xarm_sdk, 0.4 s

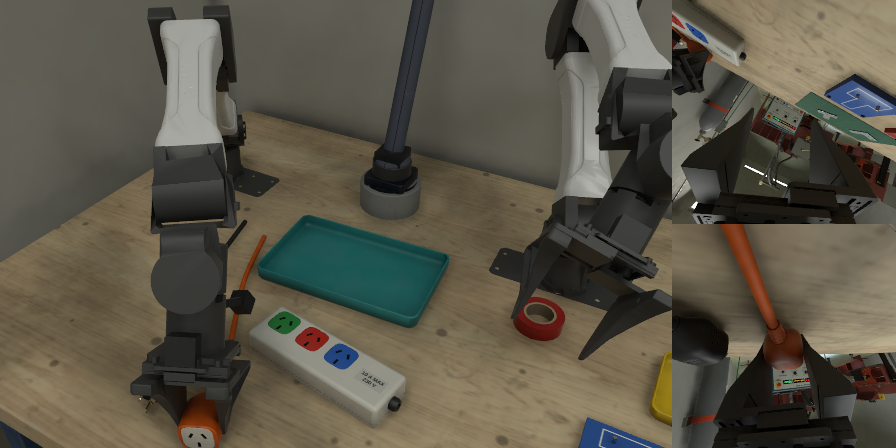R 506 20 16, 48 23 -85, -42 91 0, 42. L 291 316 111, 76 -18 -62, -3 95 -31, 75. Camera 803 344 566, -72 -40 -57, -49 87 0
right.set_servo_cartesian([505.8, 19.6, 15.9, 179.8, 32.2, -155.2])
right.set_gripper_position(471)
left.set_servo_cartesian([291.1, 315.6, 110.9, -153.1, 46.1, -158.1])
left.set_gripper_position(850)

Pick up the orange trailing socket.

right.set_servo_cartesian([505.5, 19.4, 13.6, 179.9, 31.9, -155.2])
right.set_gripper_position(697)
